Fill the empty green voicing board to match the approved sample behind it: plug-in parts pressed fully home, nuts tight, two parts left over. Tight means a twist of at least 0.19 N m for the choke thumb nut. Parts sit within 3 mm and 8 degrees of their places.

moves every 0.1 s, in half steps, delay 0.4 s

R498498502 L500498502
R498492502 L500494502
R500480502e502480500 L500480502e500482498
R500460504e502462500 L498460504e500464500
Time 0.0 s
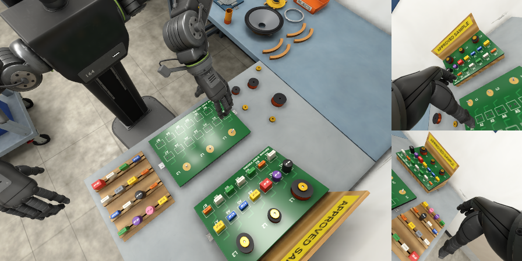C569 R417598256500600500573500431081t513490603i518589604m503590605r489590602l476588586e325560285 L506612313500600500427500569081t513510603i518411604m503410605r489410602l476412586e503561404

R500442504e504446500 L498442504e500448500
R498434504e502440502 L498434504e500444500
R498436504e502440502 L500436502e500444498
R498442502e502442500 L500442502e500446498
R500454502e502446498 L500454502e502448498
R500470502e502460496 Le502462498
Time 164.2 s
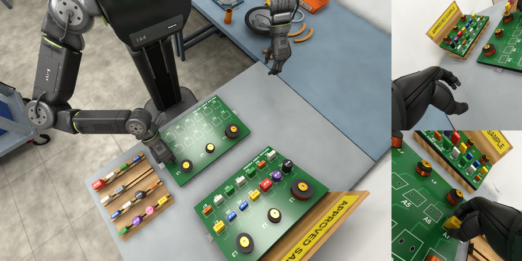C569 R468669289500600500561500421019t512523604i520555605m504555604r491535547l482535542e378624314 L565636367499600500475500597039t512486605i520435606m505435605r492467556l482468550e566590465

R396480464i500501500r500500502l500500502
R384490459i500501500
R378496457r500500502
R376496455r500500502l500500501
R376498455
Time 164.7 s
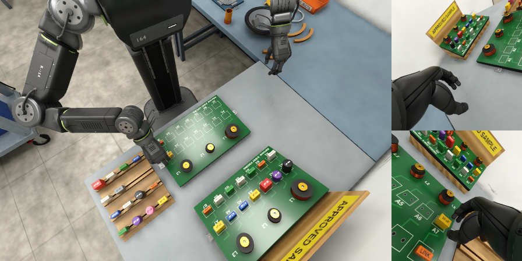C569 R462662287500600500561500421025t513520604i520557606m505558605r491534552l482533548e372618314 L566636367499600500475500597039t512486605i520435606m505435605r492467556l482468550e566590465

R376498455
R380498457
R390498461
R407498468
R429498475
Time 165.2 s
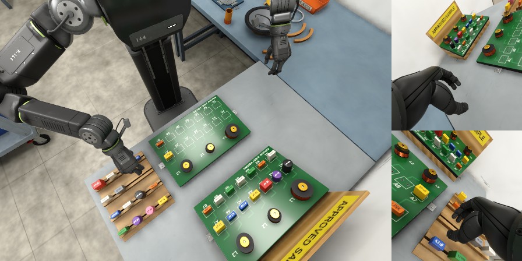C569 R438661278500600500561500421025t513520604i520558606m505558605r491534555l482533550e354601321 L565636367499600500475500597039t512486605i520435606m505435605r492467556l482468550e566590465

R447500482
R468500489
hold
hold
hold
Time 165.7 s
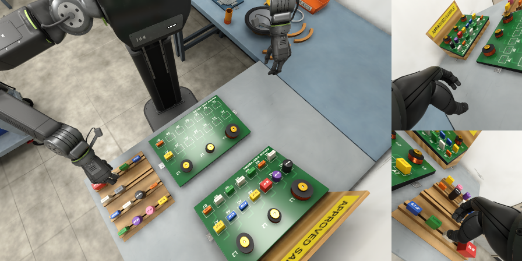C569 R418661271500600500561500421025t513520604i520558606m505558605r491534555l482533550e346587328 L565636367499600500475500597039t512486605i520435606m505435605r492467556l482468550e566590465

hold
R500514504
R500528504
R500540504
R498544502t500503500i500496500m500497500
R498538504t500505500i500494500m500495500
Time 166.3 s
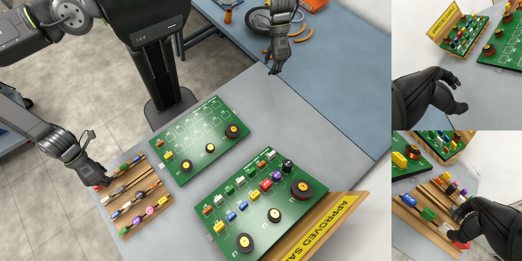C569 R414661269500600500561500421025t513520604i520558606m505558605r491534555l482533550e346585329 L565636367499600500475500597039t512486605i520435606m505435605r492467556l482468550e566590465

R498528502t500505500i500494500m500495500
Rt500505500i500494500m500495500
R500506502t500504500i500494500m500495500
Rt500504500i500494500m500495500
Rt500504500i500493500m500495500
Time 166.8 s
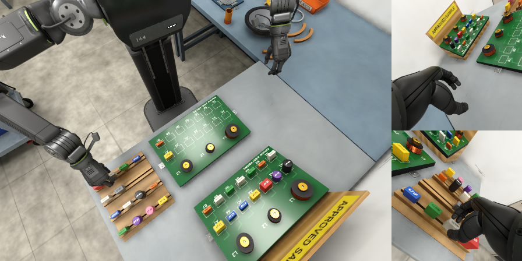C569 R414668270500600500561500421020t513522604i520555606m505555605r491534555l482533550e347589327 L565636367499600500475500597039t512486605i520435606m505435605r492467556l482468550e566590465

Rt500503499i500497499m500499499
Rt501509497i499495497m500497498r500500499l501500499
Rt501516494i498492496m499494496r500500497l501500498
R500498502t502517494i498491496m499493497
R500486502i498490497m499492497l501500498
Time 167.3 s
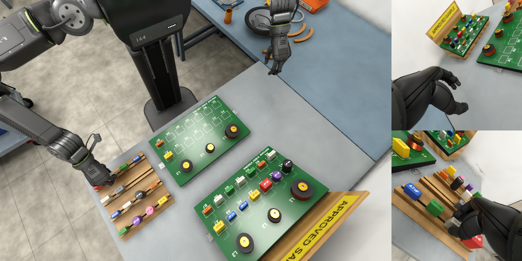C569 R414669270500600500561500421010t513527605i520549606m505549606r491534555l482533550e347590327 L565636367499600500475500597039t512486605i520435606m505435605r492467556l482468550e566590465

R500472502r500500498l500500498
R502450504r500500498
R508432510r500500498l500500498
R533428527
R562436549r500500498l500501498
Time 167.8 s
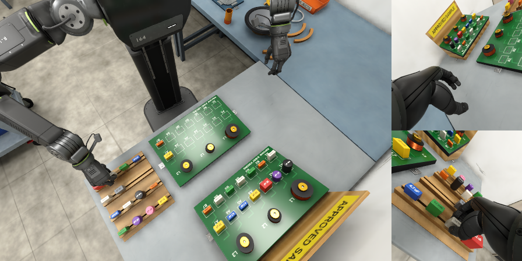C569 R414670270500600500561500421007t513529604i520548606m505549605r492534553l482533548e347590327 L565636367499600500475500597039t512486605i520435606m505435605r492467556l482468550e566590465

R587456568
R601474578 L500500502
R610488583r500501498l500501498
R612494585
R614496585500500498500
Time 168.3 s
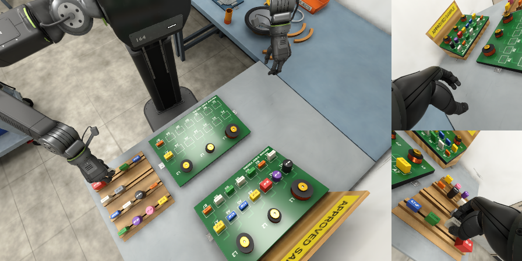C569 R418658273500600500561500421007t513528604i521548606m505548605r492534550l482533545e346585328 L565636367500600500475500597039t512486605i520435606m505435605r492467556l482468550e566590465

R612496585e572604455
R612498587e590608454
R612500587i497490496r500501499e604598451
R610506583e615564439
R601514578e621506421
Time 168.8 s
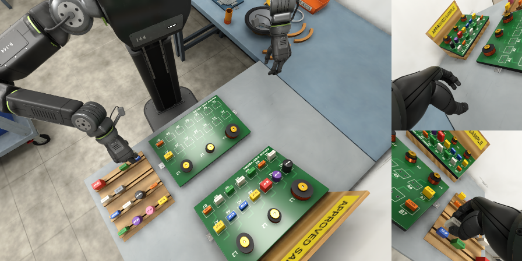C569 R440655288499600500561500421007t513528604i521548606m505548605r492534548l482535543e352599322 L565636367499600500475500597039t512486605i520435606m505435605r492467556l482468550e566590465

R575530557e599478430
R546544536e568474451
R519546519
R504538510
hold
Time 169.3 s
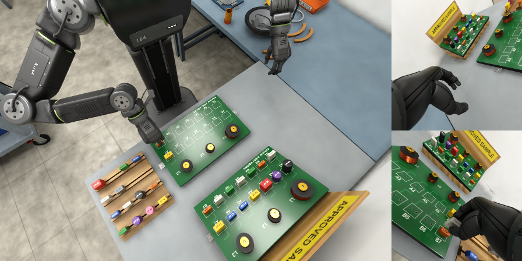C569 R462656305500600500561500421007t513528604i519548606m505548605r492535547l482535543e372615311 L565636367500600500475500597039t512486605i520435606m505435605r492467556l482468550e566591465

R498512502
hold
hold
hold
hold
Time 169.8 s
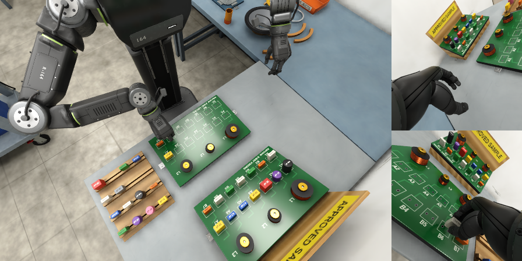C569 R468664309500600500561500421007t513528604i519548606m505548605r492535547l482535543e381613306 L565636367499600500475500597039t512486605i520435606m505435605r492467556l482468550e566591465

R498500500
R500502500
R500506498
R500508500
R498510500
R498510502
R498512500
